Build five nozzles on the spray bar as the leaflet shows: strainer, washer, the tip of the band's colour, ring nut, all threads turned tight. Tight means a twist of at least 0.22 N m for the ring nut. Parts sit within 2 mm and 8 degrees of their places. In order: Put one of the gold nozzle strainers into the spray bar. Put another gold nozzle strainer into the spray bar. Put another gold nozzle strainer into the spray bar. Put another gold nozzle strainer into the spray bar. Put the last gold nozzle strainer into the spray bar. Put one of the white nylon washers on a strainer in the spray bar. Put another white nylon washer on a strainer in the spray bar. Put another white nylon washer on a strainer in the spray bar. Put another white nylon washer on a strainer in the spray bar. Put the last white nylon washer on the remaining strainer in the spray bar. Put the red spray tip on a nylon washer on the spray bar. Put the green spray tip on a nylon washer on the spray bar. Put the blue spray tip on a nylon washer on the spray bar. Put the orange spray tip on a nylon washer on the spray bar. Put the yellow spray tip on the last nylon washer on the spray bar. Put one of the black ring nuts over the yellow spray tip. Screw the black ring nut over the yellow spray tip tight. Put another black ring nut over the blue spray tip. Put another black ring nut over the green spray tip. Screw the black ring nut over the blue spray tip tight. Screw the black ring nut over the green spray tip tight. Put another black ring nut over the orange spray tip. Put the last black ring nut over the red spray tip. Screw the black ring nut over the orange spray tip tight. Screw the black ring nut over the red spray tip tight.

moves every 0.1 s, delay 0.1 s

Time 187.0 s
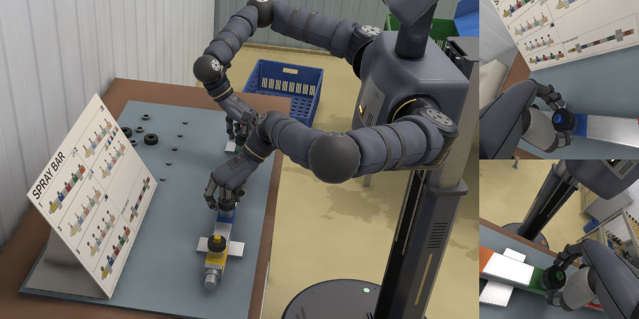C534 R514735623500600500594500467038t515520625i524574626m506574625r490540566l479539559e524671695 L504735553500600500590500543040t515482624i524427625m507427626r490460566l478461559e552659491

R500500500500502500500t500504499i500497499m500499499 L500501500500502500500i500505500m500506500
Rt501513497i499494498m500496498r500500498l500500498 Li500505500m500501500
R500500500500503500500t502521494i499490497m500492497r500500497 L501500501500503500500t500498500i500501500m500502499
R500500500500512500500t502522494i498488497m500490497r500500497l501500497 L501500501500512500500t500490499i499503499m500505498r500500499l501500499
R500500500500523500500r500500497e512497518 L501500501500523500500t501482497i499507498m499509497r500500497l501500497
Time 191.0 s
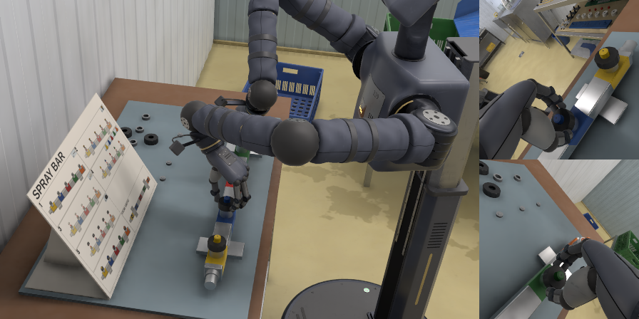C534 R515735623500600500477500597035t516522625i524572625m506572625r490543556l478542551e526636657 L505735552501600501415500552035t515481624i524432625m507430626r490457556l478458551e536666514

R500500500500497500500t500498500i500502500m500503500e495509509 L500499502499497501500t500502500i500497500m500497500
R500500500500488500500t500498500i500503500m500503500e495511513 L500500501499488501500t499503500i500496500m500496500
R500500501500476500500 L500500501499477500500
R501500501500463500500i500501500m500500499 L501500500499464500500t500501500i500497500m500497500
R501500500500453500500i500499500m500499500e504501528 L501499500500453501500t500499500m500497500r500501502l500501501e508505479
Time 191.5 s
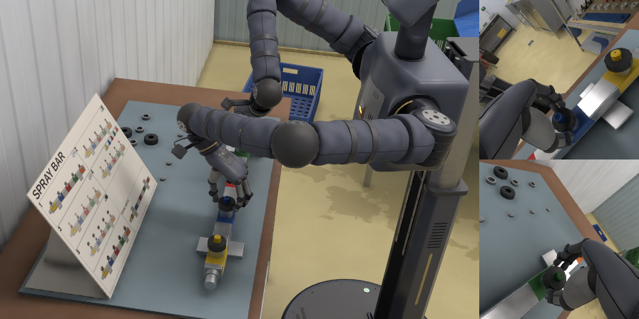C534 R514735623500600500458500591042t516519625i524576625m505575625r490543556l478542551e524640663 L505735552500600500406500535043t515485625i524427625m507426626r490457556l478458551e537667513

R501500500500449500500e503511542 L501499500500448501500t500498500i500498500r500503503
R500500501500448500500t500499500r500500501l500500501e507516552 L500499501500448500500m499500499r500502506l501502505
R500500501500448500500m500501500r500498504l500498504 L500500501500448500500t500498500r500501504l501501503
R500500500499448500500m501501500r500499503l500499503e521527567 L500500501500447500500e524498463
R500499500499448500500t499500499i500501500r500498506l501498505e529532571 L501500500501447500500r500500502l500500502
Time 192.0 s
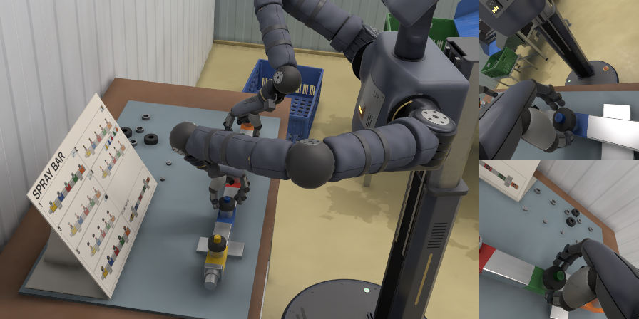C534 R514735623501600500400501508042t516518625i524575625m506575625r490542558l478541553e529648694 L505735553500600499424499435043t515483625i524425625m506424625r490459561l479460555e547668495

R500500502500449500500l501500503 L501499501501449500500
R500500501500452501500r500500504l500500503 L500499501500453501500r500500502e529490471
R500500500499456500500r500500502l500500502 L500500500500456501500r500500502l500500502
R499500500499463500500r500500502e516486509 L501500500501463500500t501498499e522486484
R498499500499472500500r500500502 L501500500501472500500t501498499
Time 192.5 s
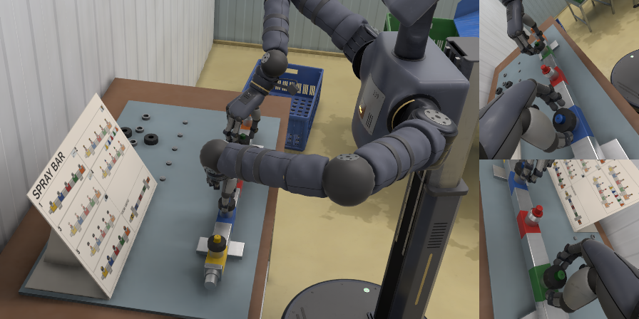C534 R515735623500600501432501427043t515518624i524576625m506575625r490541564l478540558e542650712 L505735553500600500504500400044t514483625i524425625m506424625r490459564l478460558e562663481

R498499500500478500500l501500501 L500500500500478501500t501497499
R499500501500480500500r500500501e501487493 L500500500500480501500
R499500501500480500500e500503501 L500499501500481500500
R499500500500480500500e499517510 L500499501499481500500t501498500
R500500500500481500500l500499501e498528513 L500500501499481500500
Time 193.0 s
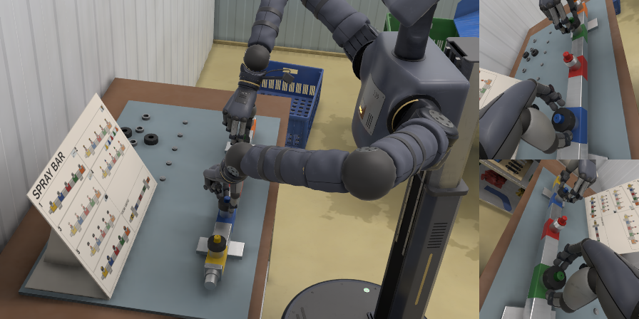C534 R514735623500600501464500407043t515518624i524576625m506575625r490540566l479540559e543645710 L505735553500600501541500409043t515482624i524425625m506424625r490459565l478460558e566657480

R500500501500482500500 L500500502500482500500e499468516
R500500501500482500500e497528509 L499500501500483500500e498467519
R500500500500482500500e496528507 L499500499500483500500t501497501e498475516
R500501500500483500500 L500500500500482499500t502497501e500487508
R500500500499481500500e494522500 L501500501500481499500e500500500
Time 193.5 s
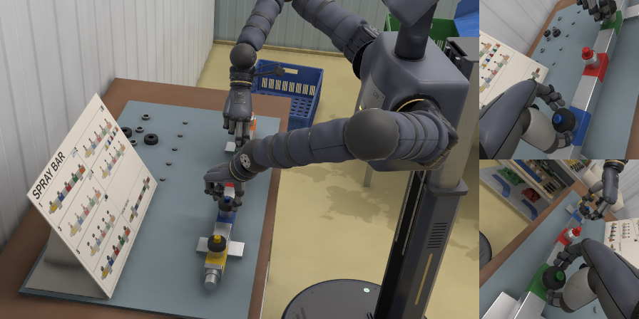C534 R514735623500600501502501400043t515518624i524576625m506575625r490540566l479539560e540661715 L505735553500600500572500430043t515483625i524425625m506424625r490459565l478460558e566641488

R501500499499477500500e491525498 L500500500500478500500e501517489
R500500500500475500500 L498500499500474500500e500529483
R500500499500473500500 L498499499500472500500t500498499e497532486
R499500499500468500500 L498500499500467501500t500498499e491532493
R500501500501458500500 L499500499500458501500e481523507
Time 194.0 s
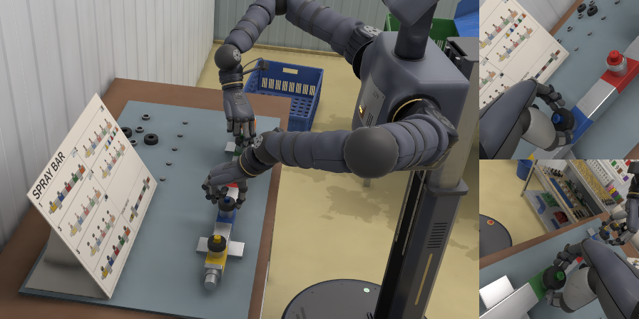C534 R514735623500600500547500412043t515518624i524576625m506575625r490540566l479539560e534670710 L505735553501600500596499470042t516482625i524425625m506424625r490459565l478460558e564654482

R500500500500455500500 L499499500500454500500
R499500500500461500500 L499500501500460500500t500499500
R500501501500470500500 L499500501499470500500
R500500500500481500500 L500500500499480499500
R500500499501490500500 L500500499500489499500
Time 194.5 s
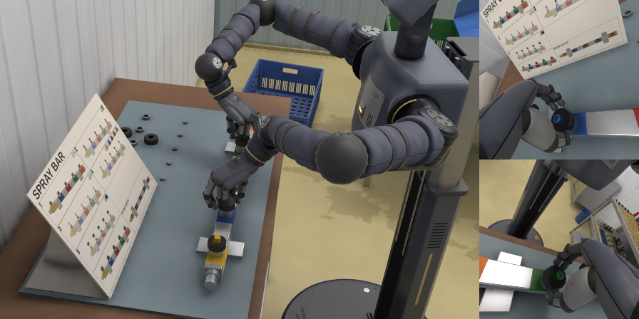C534 R514735623500600499593500462043t515518624i524576625m506575625r490540566l479539560e524672696 L504735553499600500592500538043t515483624i524425625m506424625r490459565l478460558e553657491

R500500500501496500500
L500501500
L500501501499500500500
hold
R500500500 L500500500
